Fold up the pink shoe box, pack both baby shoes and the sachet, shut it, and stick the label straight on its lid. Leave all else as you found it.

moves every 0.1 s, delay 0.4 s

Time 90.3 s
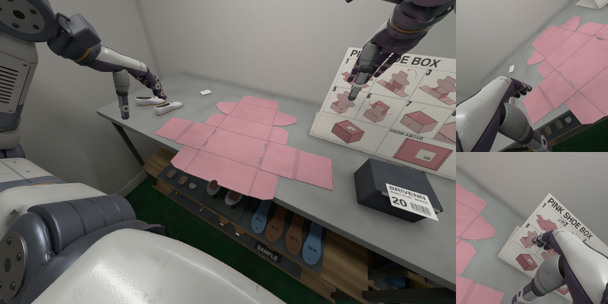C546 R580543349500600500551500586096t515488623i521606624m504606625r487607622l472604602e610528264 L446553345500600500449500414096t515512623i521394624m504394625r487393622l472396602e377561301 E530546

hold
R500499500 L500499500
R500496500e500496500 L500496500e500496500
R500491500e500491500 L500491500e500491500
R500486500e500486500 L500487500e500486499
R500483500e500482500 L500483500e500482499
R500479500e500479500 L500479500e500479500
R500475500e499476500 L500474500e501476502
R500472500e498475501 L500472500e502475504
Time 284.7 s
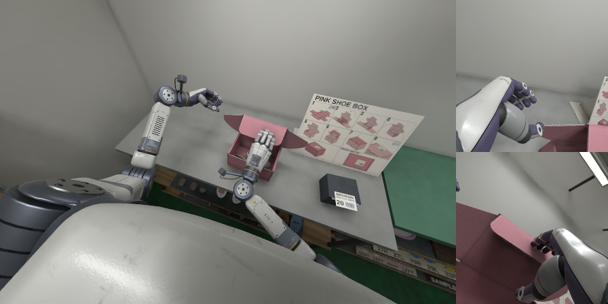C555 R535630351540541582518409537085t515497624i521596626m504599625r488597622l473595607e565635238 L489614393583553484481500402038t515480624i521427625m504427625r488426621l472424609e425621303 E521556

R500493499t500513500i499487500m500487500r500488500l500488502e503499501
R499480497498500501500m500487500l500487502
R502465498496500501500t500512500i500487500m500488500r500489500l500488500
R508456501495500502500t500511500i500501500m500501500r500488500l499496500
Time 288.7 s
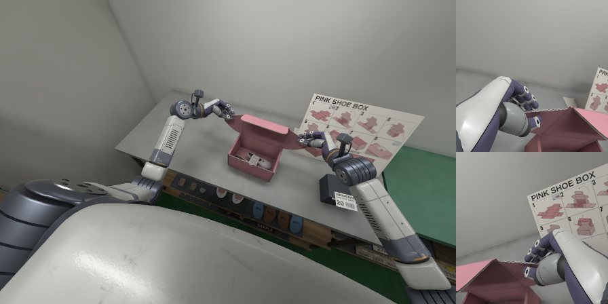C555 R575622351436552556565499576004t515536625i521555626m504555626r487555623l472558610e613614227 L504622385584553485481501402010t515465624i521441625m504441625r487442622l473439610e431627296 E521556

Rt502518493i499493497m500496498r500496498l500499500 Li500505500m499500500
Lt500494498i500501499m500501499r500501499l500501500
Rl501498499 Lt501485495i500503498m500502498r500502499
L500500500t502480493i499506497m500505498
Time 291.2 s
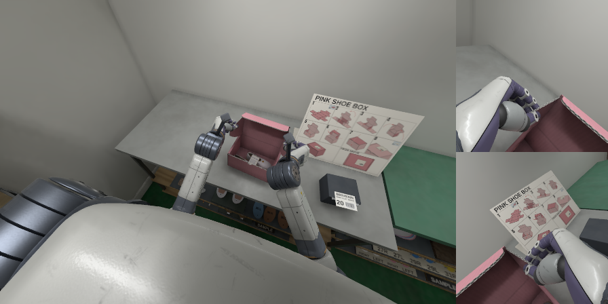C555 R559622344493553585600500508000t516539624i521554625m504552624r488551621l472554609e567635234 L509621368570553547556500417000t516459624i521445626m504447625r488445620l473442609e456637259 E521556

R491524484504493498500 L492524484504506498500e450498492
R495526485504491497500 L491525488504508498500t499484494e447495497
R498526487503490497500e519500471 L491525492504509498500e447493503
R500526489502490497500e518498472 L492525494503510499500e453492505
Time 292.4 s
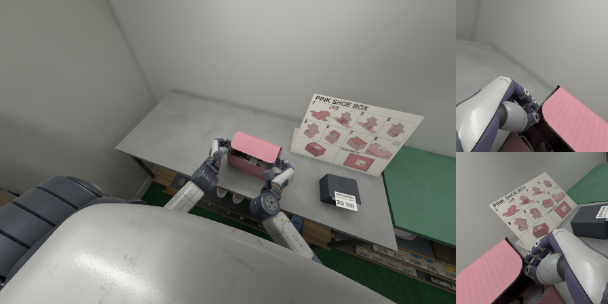C555 R551636333493541591599492511001t515538625i521556625m504553624r488551621l472552609e573635219 L505636354575541551553509416001t515461625i520444626m505446625r487444620l473441609e427634249 E521556

R498503497t500497500i500503500m500504500r500504500l500504500
R498501494t499495500i500505500m500506500r500506500l500505500
R498499488500499500500t499483499i500514499m500515500r500516501l500519500
R500497483t499474499i500526499m500526501r500528501l500529500
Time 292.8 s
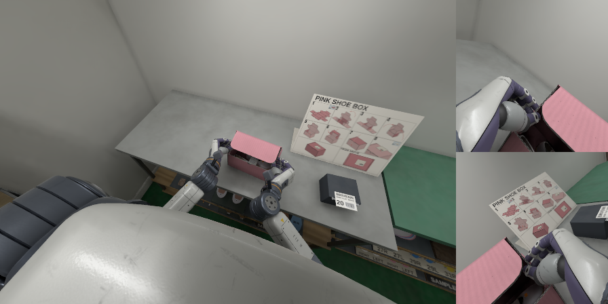C555 R551637332493541591599492511003t516537625i521557626m504553624r488551621l472551609e573635219 L505636354575541551553508415001t515461625i520444626m505446625r487444620l473441609e427634249 E521556

R507494477500499500500t500479500i500521500m500523501l500526500
R516489475498497499500i500511500l500515499e525492478
R523481480494489497500t500497500r500506500l500506499e545484482
R526473487489480495500e562475490
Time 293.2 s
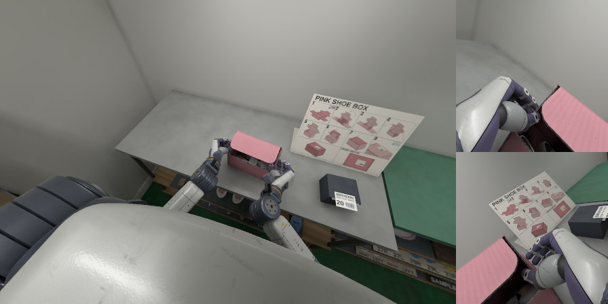C555 R550637328492541591599492512034t515522625i521572625m504569625r488568622l472570610e574635215 L505636354575541551553508415001t515461625i520444626m505446625r487444620l473441609e427634249 E521556

R525467495486473493500e573464501
R521466499484470492500e577454511
R514468506483469492500e571449523
R508472513483468492500e561447532 Lt502483493i500512495m500502499
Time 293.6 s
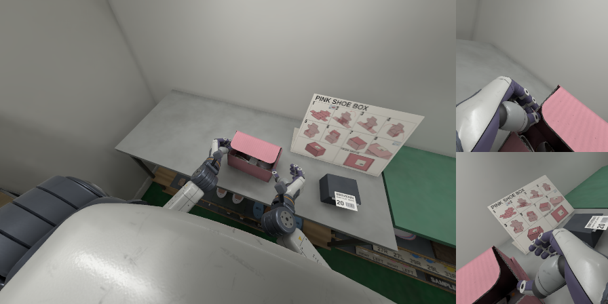C555 R556632321486546587597490521058t515510625i521583625m504583625r488583622l472585609e583632209 L505636354575541551553508415000t515460625i520444626m505446625r487444620l473441609e427634249 E521556

R503475518483468492500e550448538
R501477520483469493500
R491482523485474494500 Li499511496
R479488527489480496500
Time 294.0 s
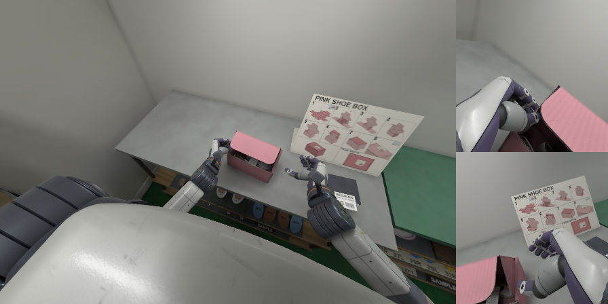C555 R562620320461566565580489559058t515510625i521583625m504583625r488584622l472586609e610616212 L505637354575541551553508415000t515460625i520444626m505446625r487444620l473441609e426634249 E521556

R466497528493488497500
R462503527
R466506521
R475505516
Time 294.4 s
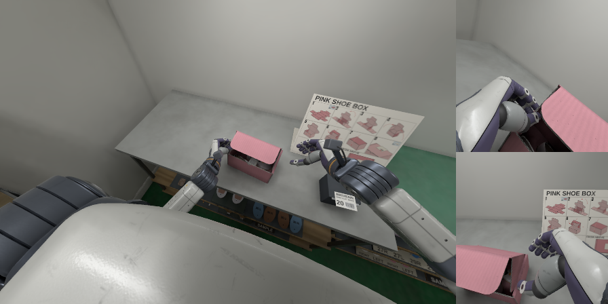C555 R560612327449580533552498585058t515510625i521583625m504583625r488584622l472586609e625599227 L505637354575541551553508415000t516460624i521444625m505447625r487444620l473441609e426634249 E521556

R486503509
hold
hold
hold
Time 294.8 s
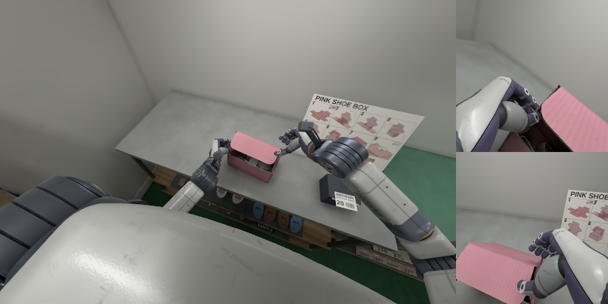C555 R546613336449582525545501589058t515510625i521583625m504583625r488584622l472586609e616604248 L505637354575541551553508415000t516460624i520444625m504447625r487444620l473441609e427634249 E521556

hold
R496505502501501500500 Lt500483494i500512496
R491510504502502499500
R489514504502503499500e491509503
R490514504502502499500
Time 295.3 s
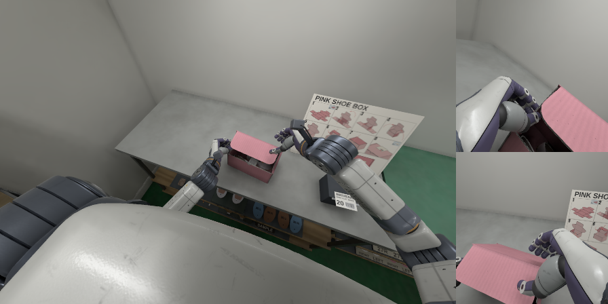C555 R545613337449582526546501589058t515510625i521583625m504583625r488584622l472586609e615605249 L505637354575541551553508415000t516460624i520444625m504446625r487444620l473441609e427634249 E521556

R493514503
R495512502
R498508501
hold
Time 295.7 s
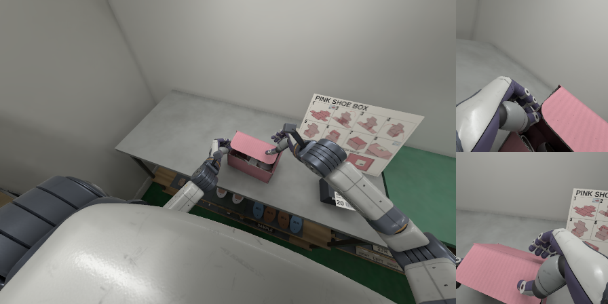C555 R541618339451582529548498588058t515510625i521583625m504583625r488584622l472586609e612608250 L505637354575541551553508415000t516460625i522444626m505447625r487444620l473441609e427634249 E521556

hold
hold
Lt500491497i499506498m500501500
Rr499500499 L500501499t500499500i500501500m500500501
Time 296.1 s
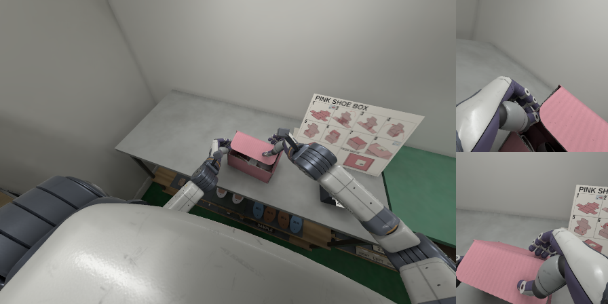C555 R540621339451582529548497588058t515510625i521583625m504583625r488584622l472586609e610609250 L505637354575542551553508415000t516460625i522444626m505447625r487444620l473441609e427634249 E521556

L499501497t500502500i500498500m500498500r500498500l500498500
L497500495t500504500i500496500m500495500r500495500l500495500
L492499492t499511499i500489500m500489499r500491500l499489500
L485496490t499522499i500476499m500484500r500478501l499484502
L476493493501501500500t499530499i500471499m500472500r500472502l499473500
R500500500501501500500r500499501 L470489499502503501500i499480499m500479501r500480501l500478499e462485504
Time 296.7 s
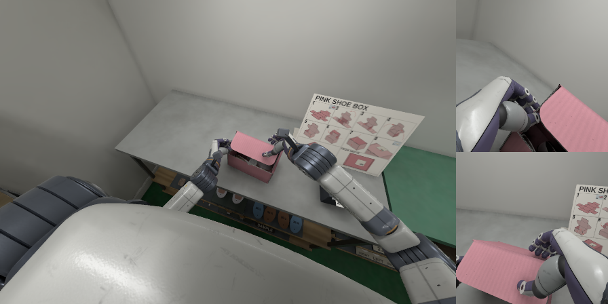C555 R540621339451582529548498588058t515510625i521583625m504583625r487584621l472586609e610609249 L505637353576542550552508415005t517463625i522441626m504445625r487442620l473439609e426633248 E521556

R500504499504501498500 L471484507505510506500m500483500r500488500l501488498
R499508499507500496500r501499501 L477479513508518512500
R500513499510500494500 L486476516510525516500
R501516500512500493500 L493477515511529517500
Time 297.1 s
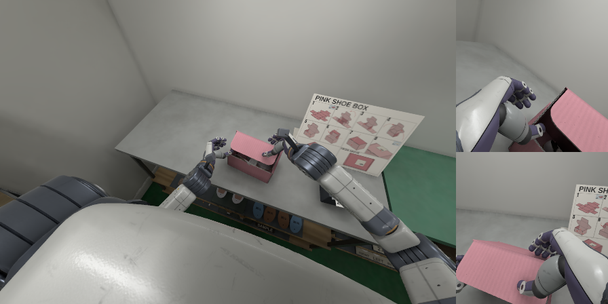C555 R540621339451582530548497588058t515510625i521583625m504583625r487584621l472586609e610609250 L496634351576542550551509414060t515491624i522413625m504418626r487415622l471412609e416630246 E521556

R502517503509500495500r500499500 L507484511512529517500
R503517505505500497500t499500500 L518493506512529518500
R504517506 L526498504512528518500
R504517507t498501500 L528501503511528517500
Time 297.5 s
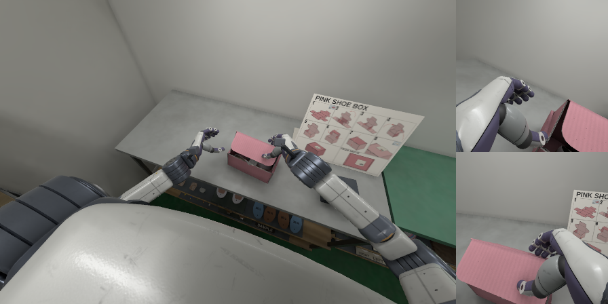C555 R541624339456581540548483586058t516510625i521583625m504583625r488584622l472586609e610613244 L491626355580551532520527406069t515495624i521411625m504411625r487411622l472409609e391613267 E521556

R502517503503500498500r499499499e498504493 L531504499510524515500
R499518498508500496500e495508486 L533508495508519512500
R497518493513500493500e492513479 L534511489505512507500
R496517491515501492500t497502499 L533513485502506503500
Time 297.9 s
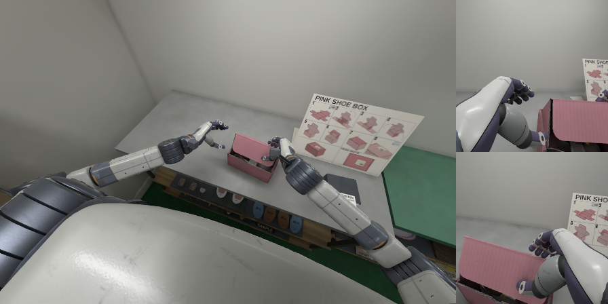C555 R542630342459580543547478585058t516510625i521583625m504583625r488584622l472586609e608615242 L499625356575566512477541412069t515495624i521411625m504411625r487411622l472409609e384596292 E521556

R496515492513501493500 L529513485
R497511495509500495500 L523511488
R499507497505500497500r499497501 L514507493
Rt498503500r499496501
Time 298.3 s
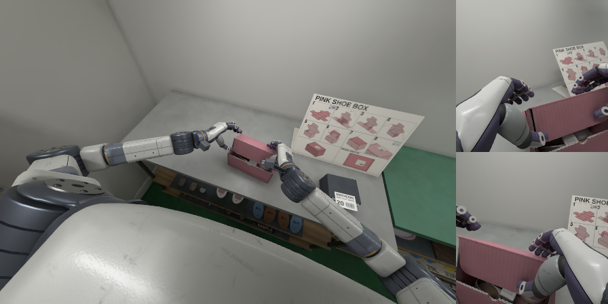C555 R541635340465576555545463581059t516509624i521583625m504583625r488585621l472586609e606619235 L511629352568573504457544421069t515495624i521411625m504411625r487411622l472409609e390594304 E521556

Rm501500500
Rr500495500 L500500500
hold
R500501498t497497501i500506500m500505500r500501500l500505500 L500502499
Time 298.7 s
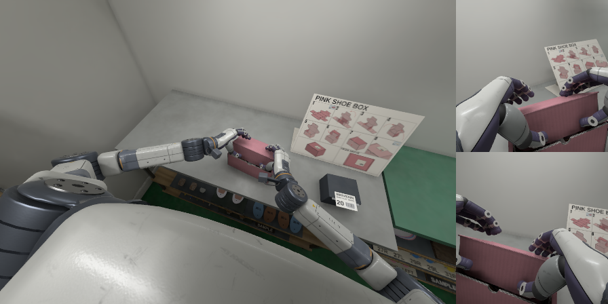C555 R540638339468573561543453577059t515509624i521583625m504584625r487586622l472586609e603621231 L517632349568573504457544421069t515495624i521411625m504411625r487411622l472409609e395600304 E521556

R498499494499500501500t497496501 L499506498
R496497490497500502500t498496501r500501500 L498509496499500501500
R495495489494500504500 L497509496496500503500
R496496492490500505500t500499500r500499500 L497507497492500505500
R497498495487500507500t502501500i500498500m500499500 L498504498488500507500
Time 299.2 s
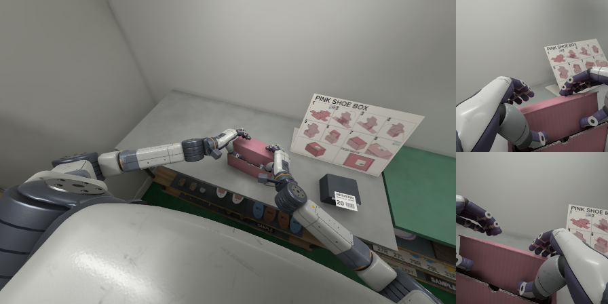C555 R540638338468573561543453577064t514507624i521586625m504586625r487588622l472589609e603621231 L517633348568573504457544421069t515495624i521411625m504411625r487411622l472409609e395600304 E521556

R498501498485500508500t502505500i500496500m500498500e507492514 L498505498485500508500
R499506498484500509500 L498507498484500509500r500502500
R499509498486500508500t501499499i500502500m500501500r501500500 L498510498486501508500
R499510498491500505500 L499511498490501505500r499503500
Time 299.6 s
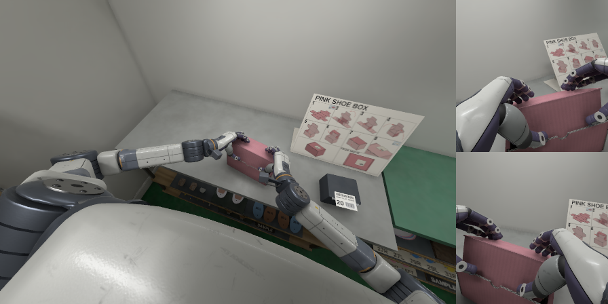C555 R538636335465576554545463581069t513504625i521589625m504589625r487589622l472591609e604621231 L516635347565576499455537419069t515495624i521411625m504411625r488409622l473409609e395599305 E521556

R499510499494500503500r500499500 L499511499494500503500
R499511499496500502500 L500511499496500502500
R499509499 L500509499r499504500
Rr499498500
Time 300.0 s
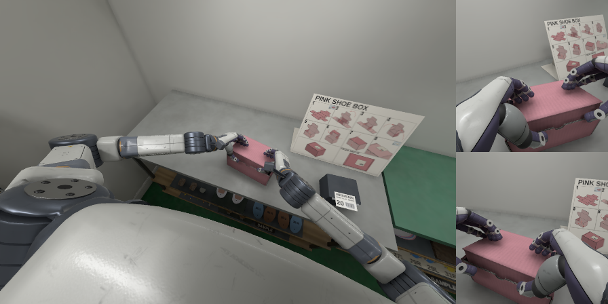C555 R537639333456581539548485586067t515506624i521588625m504588625r488591622l472591609e606618235 L515639345556581483452515414069t515495624i521411625m504411625r488409622l473409609e396590314 E521556

R500502500r499497500
hold
Rr499496500 Lr500503500
hold
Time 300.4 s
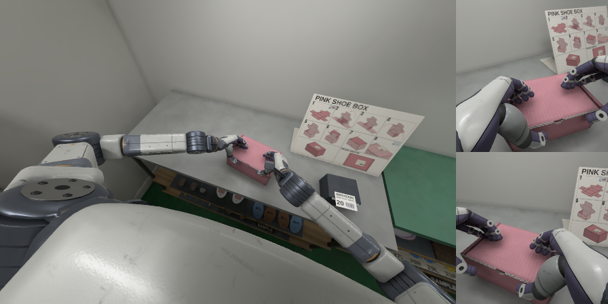C555 R537642333454581536548489587069t515505624i521589625m504589625r488591621l472591609e606618235 L515642345555581480451511413069t515495624i521411625m504411625r487410621l473409609e397590314 E521556

Rr499496500
R500501499t500506500i500495500m500495500r499493500l500496501 L500500500t500495501i500505500m500505500r500506500l500504501
R504494495t500514500i500488500m500488500r499487500l500487501 L500494500t500493501i500503500m500501500r500505500
R509484490i500488500m500488500r499487501l500487500e513490496 L500485500t500487500i500505500m500502500l500503500
R520474482502500498500t500511500i500488500m500488500r500488500l500490499e523483488 L500479503501504501500t501482498i500508500m500504499
R530470474504499495500t500509500i500488500m500488500r500488500l500490499e530477477 L501480506503509502500i500508500
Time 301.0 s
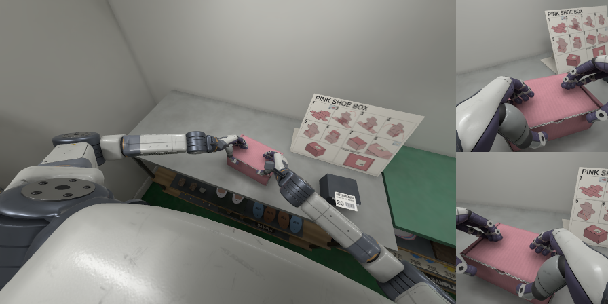C555 R537642333454581536548489587067t515506624i521588625m504588625r488590621l472590609e606618235 L515642345555581480451511413068t515494624i521412625m504412625r488411621l473410609e397590314 E521556

R540478468508499490500t500509500i500495500m500495500r500493500l500495500e534472460 L502485511505517503500t499508500i500499500m500501500
R545488466511498487500t500502500i500494500m500494500r500495500l500494500 L502491514507522504500t499514501i500495500
R544496467512498486500t500502500r500497500 L501494518509524504500
R542498469512498486500i500498500m500499500 L501495517509524504500
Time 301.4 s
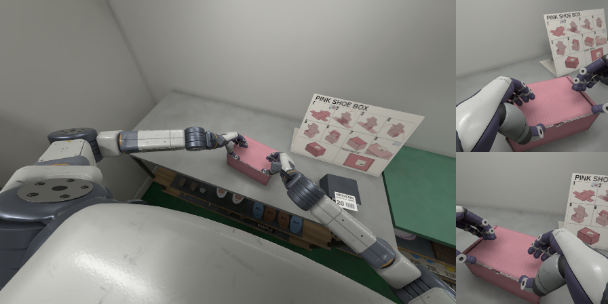C555 R542636328456582537548487587040t515520624i521574625m504574626r487575621l473576609e610615233 L515637345553582479449511415047t516479624i521419625m504416625r488415621l473413609e397588315 E521556

R540500470512498486500t499500500i500499500m500499500r500499500 L502495517508524504500
R545502468512499485500t500502499i500498499m500499499e518454453 L502495516509526505500
R549504466513499485500t500501500i500499500m500499500e517446457 L503495516510528505500
R551506465513498485500t500503500i500498500m500499500 L503494516510530505500
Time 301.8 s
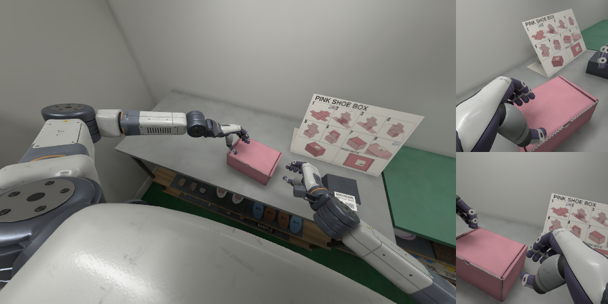C555 R559631315469582548542467584027t515525624i521567626m504567626r487568621l473569609e622604215 L515634351542587474427516434059t515490624i521416625m504416625r488415621l473413609e399575324 E521556

R551509466512498485500t501508498i500496499m500498499 L503495516510530505500
R552512467511498485500t500501500i500501500m499500500 L503495517510531505500
R552514468511498487500 L502495517510530505500
R551516469511498488500 L502495517510530505500
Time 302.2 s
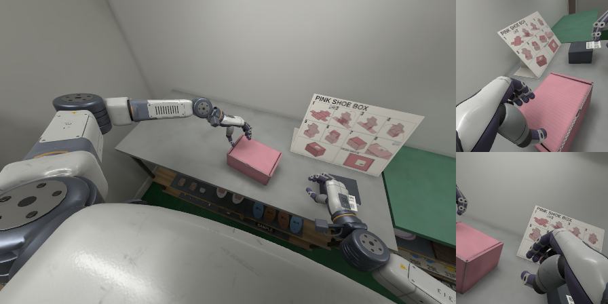C555 R578631303484578561532446578025t515526624i521566625m504566625r487567621l473569609e630586197 L515632357527592473408516465060t515490624i521416625m504416625r488415621l473413609e406572330 E521556

R550517469510498489500m500501500 L502496517511529505500
R548517471509498489500 L502495516510528505500
R543516473508499490500 L501496514509525505500
R533512480507499492500 L501497511507519504500
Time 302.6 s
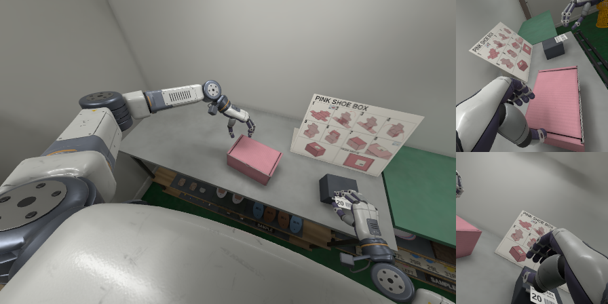C555 R598636291496570571519431570022t515528624i521566625m504566625r487567621l473569609e633567190 L515630364510597477401512506060t515490624i521416625m504416625r488415621l473413609e418574335 E521556

R521508487505500495500 L501499508505512503500
R511503494 L500499504
R503501498
L499500500500500500500
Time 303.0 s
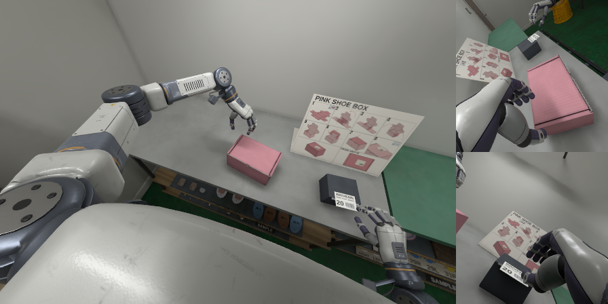C555 R617642279504560580506420560024t515528624i521566625m504567625r487567621l473569609e633564189 L515628371497599490410502544060t515490624i521416625m504416625r488415621l473413609e433572340 E521556

hold
hold
R501507504502500499500
R501517509506500499500
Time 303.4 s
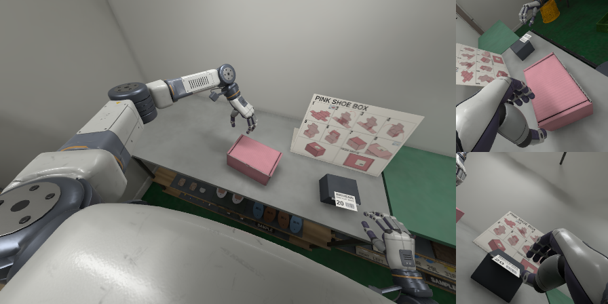C555 R620643278505558581504419558024t515528624i521566625m504567625r487567621l473569609e633564189 L515628372495600492412500548060t515490624i521416625m504416625r488415621l473413609e435572341 E521556

R501523513508500499500
R501523515509500500500
R502517517507500500500
R502511517504500500500
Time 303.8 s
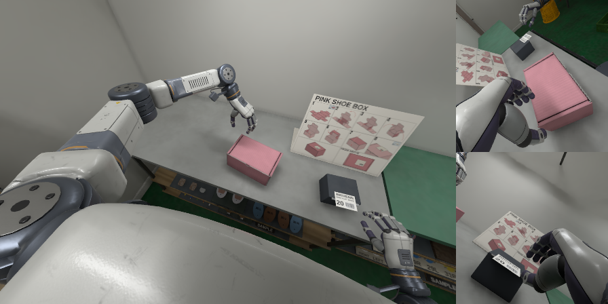C555 R620646279506556583503417556024t515528624i521566625m504567625r487567621l473569609e632569188 L515628372496600492412500548060t515490624i521416625m504416625r488415621l473413609e435572341 E521556

R502504517
R501501516501500500500
R501500511
hold
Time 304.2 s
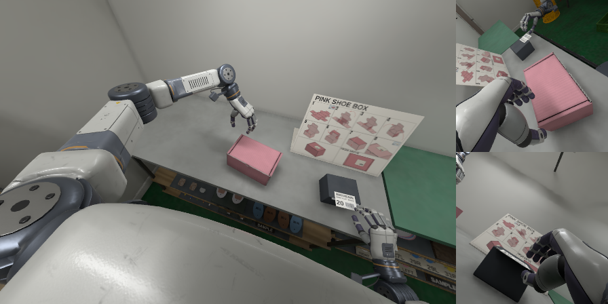C555 R621652285506548588503412548024t515528624i521566625m504567625r487567621l473569609e628582188 L515628372495600492412500548060t515490624i521416625m504416625r488415621l473413609e435572341 E521556

L500500500
R500500500
hold
Rt500504500i500495500m500495500r500495500l500495500
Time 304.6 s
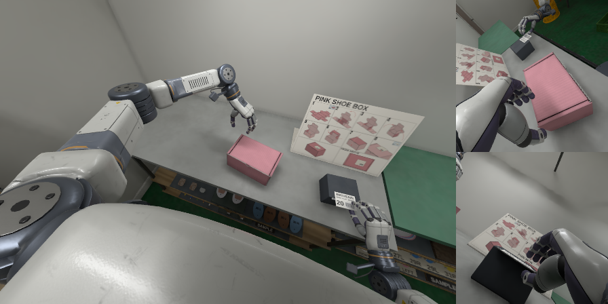C555 R621653290506547588503412547024t515528624i521566625m504567625r487567621l473569609e627587190 L515628372495600492412500548060t515490624i521416625m504416625r488415621l473413609e435572341 E521556

hold
R500499500i500495500m500495500r500495500l500495500
Rt500503500i500495500m500495500r500495500l500496500
R500498500t500503500i500495500m500495500r500495500l500496500
Ri500495500m500495500r500495500l500496500
Rt500503500i500494500m500495500r500495500l500496500
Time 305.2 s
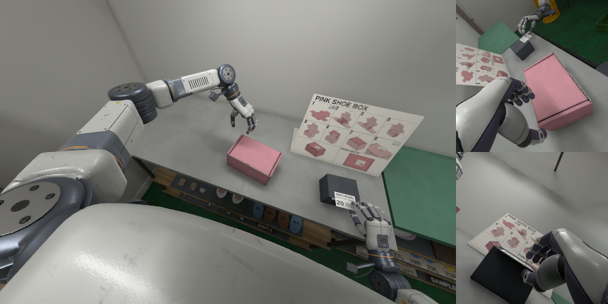C555 R621653290506547588503412547018t515530624i521563625m504563625r487564621l473565609e627587190 L515628372496600492412500548060t515490624i521416625m504416625r488415621l473413609e435572341 E521556

Rt500503500i500495500m500495500r500495500l500496500
Rt500503501i500495500m500495500r500495500l500496500
Rt499504501m500496500r500496500l500496500
Rt499504500l500496500
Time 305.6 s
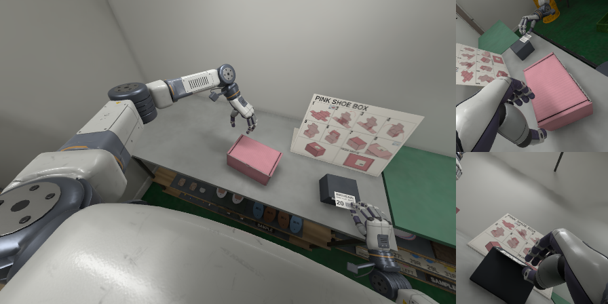C555 R621652290506547588503412547008t515534624i521557626m504557625r487557622l473560609e627586190 L515628372495600492412500548060t515490624i521416625m504416625r488415621l473413609e435572341 E521556

Rt500507500
Rt500507497i499495498m500498499r500496500l500495500
Rt501514495i499490497m501496498
Rt502520491i498486495m501494497
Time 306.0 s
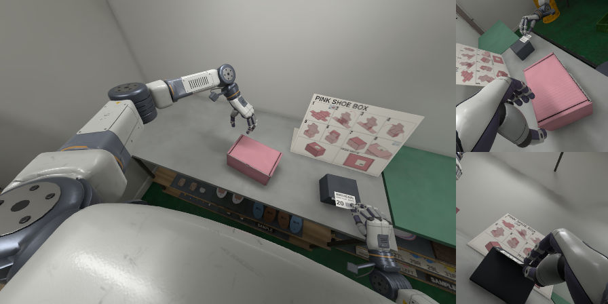C555 R621652290506547588503412547000t515537625i521552626m504551626r487552622l473555609e627586190 L515628372495600492412500548060t515490624i521416625m504416625r488415621l473413609e435572341 E521556

hold
Rt502520492m500493497
Ri500487495
hold
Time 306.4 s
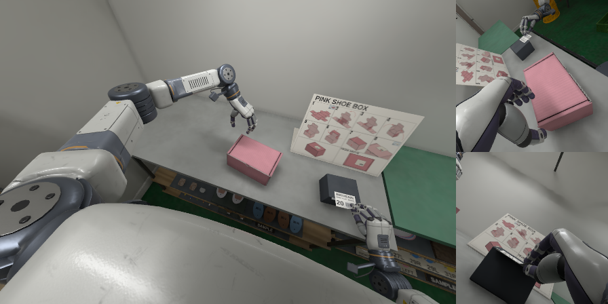C555 R621652290506547588503412547000t515539625i521552626m504551626r487548622l472550609e627586190 L515628372495600492412500548060t515490624i521416625m504416625r488415621l473413609e435572341 E521556

R501500499m501494497
hold
R501500499
hold
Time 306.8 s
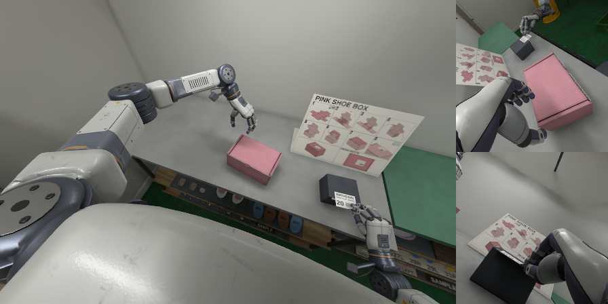C555 R621652290506547588503412547000t515540624i519551626m504550625r487547622l473549609e627586190 L515628372496600492412500548060t515490624i521416625m504416625r488415621l473413609e435572341 E521556

hold
R501497500497500500500
R501495501494500500500
R501492503490500500500
R500492504487500501500
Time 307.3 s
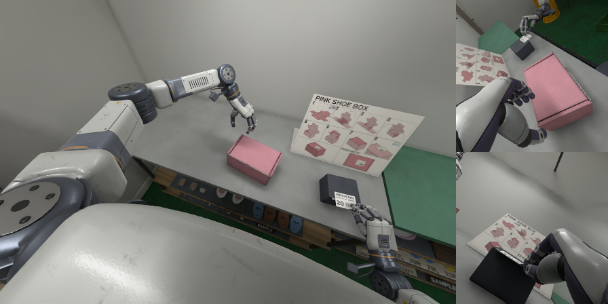C555 R622652290506547588503412547000t515540624i521550626m504550625r487547622l473549609e627586190 L515628372496600492412500548060t515490624i521416625m504416625r488415621l473413609e435572341 E521556

R500492506485500501500
R499492506485500501500
R499492506486500501500
R499492506487500501500
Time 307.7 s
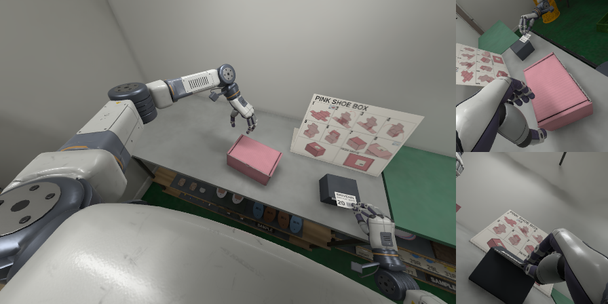C555 R622650291506557582504418557000t515540624i521550626m504550625r487547622l473549609e630579190 L515628372495600492412500548060t515490624i521416625m504416625r488415621l473413609e435572341 E521556

R500492507488500501500
R500492507489500501500
R501492507491500500500
R501492507493500500500
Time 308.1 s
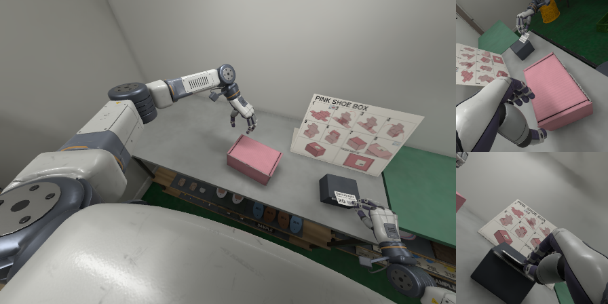C555 R622648293505572570505430571000t515540624i521550626m504550625r487547622l473549609e633569191 L515628372495600492412500548060t515490624i521416625m504416625r488415621l473413609e435572341 E521556

R502493506495500500500
R502493506
R503492506498500500500
R503492506
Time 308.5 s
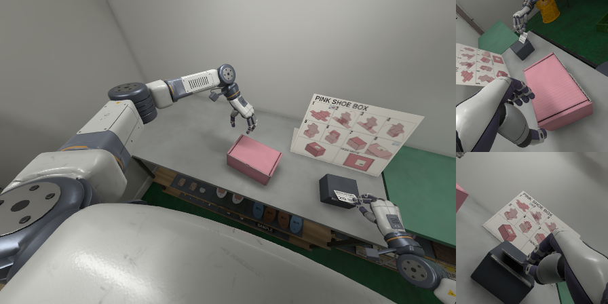C555 R622645295504580560505440580000t515540624i521550626m504550625r487547622l473549609e634563192 L515628372495600492412500548060t515490624i521416625m504416625r488415621l473413609e435572341 E521556

R503491504
R502491503
R502490503t501519492i499489495
R502489502501500500500
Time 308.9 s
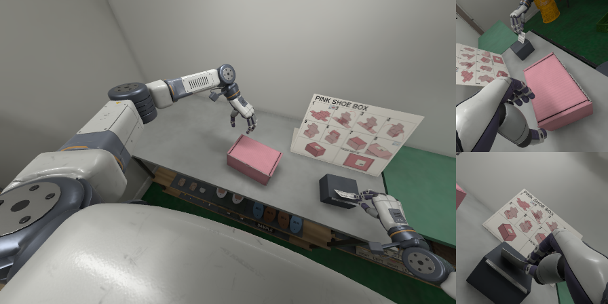C555 R623642297504582557505443582000t515540624i521550626m504550625r487547622l473549609e635561192 L515628372495600492412500548060t515490624i521416625m504416625r488415621l473413609e435572341 E521556

R500483500503500500500
R495477499505500500500
R486475501506501500500
R476477506507502500500
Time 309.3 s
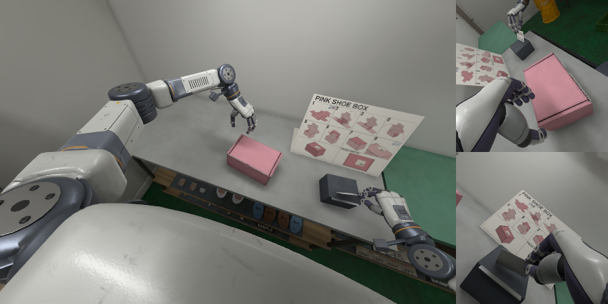C555 R623639298504582557505443582000t515540624i520551626m504550625r487547622l473549609e635559192 L515628372495600492412500548060t515490624i521416625m504416625r488415621l473413609e435572341 E521556

R462484515507504501500
R450492524507505502500
R442498530507506503500
R439499533507507503500e482587513
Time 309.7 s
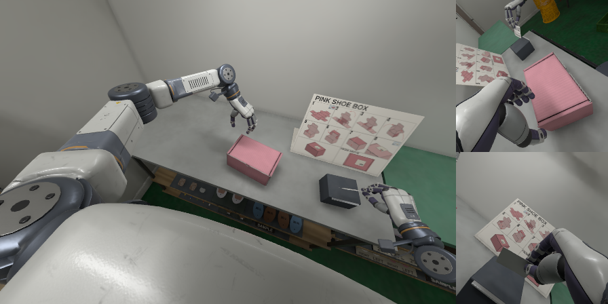C555 R620630299505578562506437578000t515541624i520551626m504550626r487547622l473549609e636553193 L515628372495600492412500548060t515490624i521416625m504416625r488415621l473413609e435572341 E521556

R439500533506507502500e475587523 Le500497501
R437500533506507502500e467586531
R438500532506507502500e458580536
R439501532506507502500e450573539
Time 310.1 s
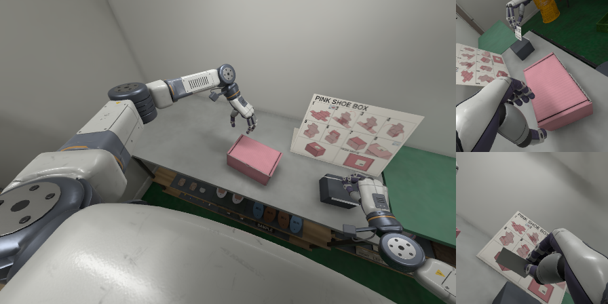C555 R599627310508571570515430570000t515541624i520551626m504550626r487547622l473549609e632578194 L515628372495600492412500548060t515490624i521416625m504416625r488415621l473413609e435572341 E521556

R442502530506506502500e447562538
R446504528506506502500e445552536
R451506526505506502500e448541533
R454507525505505502500t500518493i500487495m501493496e449532531
